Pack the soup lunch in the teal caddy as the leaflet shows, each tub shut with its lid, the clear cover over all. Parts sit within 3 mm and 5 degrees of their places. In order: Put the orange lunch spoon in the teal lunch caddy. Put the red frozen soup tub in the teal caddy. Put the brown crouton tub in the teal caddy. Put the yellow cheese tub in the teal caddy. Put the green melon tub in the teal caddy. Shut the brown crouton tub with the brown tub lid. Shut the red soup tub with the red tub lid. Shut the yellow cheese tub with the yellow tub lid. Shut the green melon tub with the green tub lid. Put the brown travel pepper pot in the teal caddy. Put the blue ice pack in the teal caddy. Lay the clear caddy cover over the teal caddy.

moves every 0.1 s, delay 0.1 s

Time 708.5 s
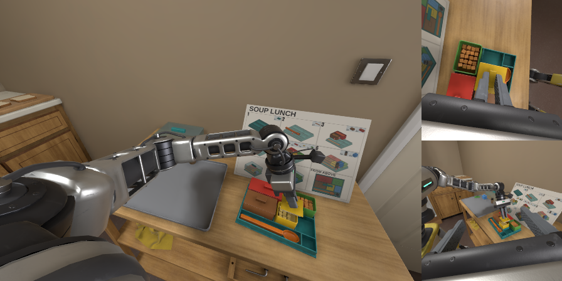C534 R592541240440515579576479562110e591585161 L562603317542588479456500410013e468566330 E537534

hold
L497503501
L496507501
L497511500
L499513500
L500513500
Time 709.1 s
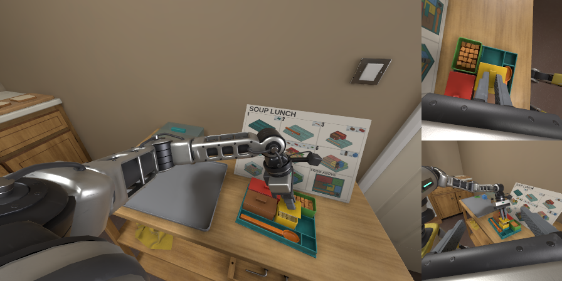C534 R592541240440515579576479562110e591585161 L561606317542588479457500410013e467567329 E537534

L500511500
L500510500501500500500
L500509500
hold
hold
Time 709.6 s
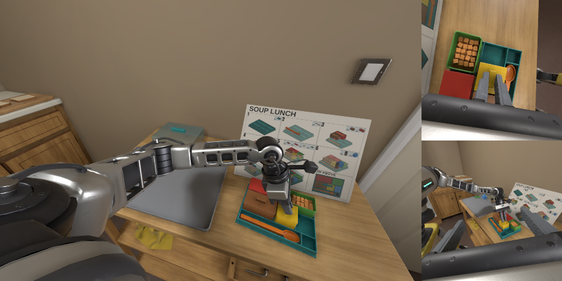C534 R592541240440515579576479562110e591585161 L561612317542589480457500410013e466570328 E537534

L500502500500499500511
hold
L500501500500500500500
hold
L500500500
L499492500
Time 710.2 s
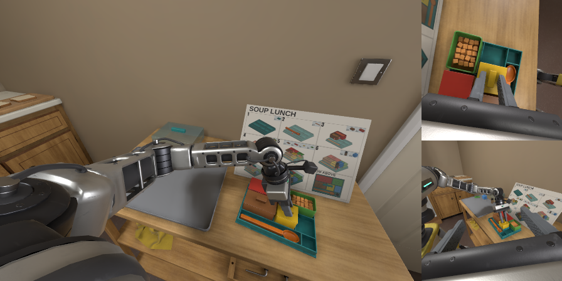C534 R592541240440515579576479562110e591585161 L561612317542588480457500410024e466570328 E537534

L497483501
L485479506500498500500
L470481512500496500500
L455486519500494500500
L446491522499492500500
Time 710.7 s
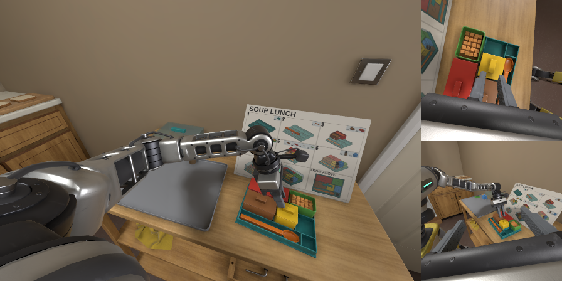C534 R592541240440515579576479562110e591585161 L552604321543588482461501408024e459567330 E537534

L442496523499489500500
L442498523500488499500
L443499524500487499500
L443499524500487500510
L442500524499486500500
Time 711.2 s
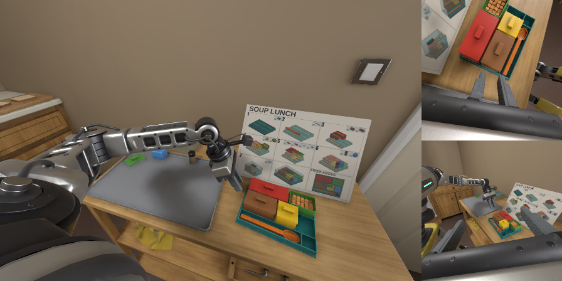C534 R592541240440515579576479562110e591585161 L522602334547588492481501402024e428559327 E537534

L442500524499485500500
L442500524500484499500
L442500524500484499500
L441500525500484500500
L441500525500483500500
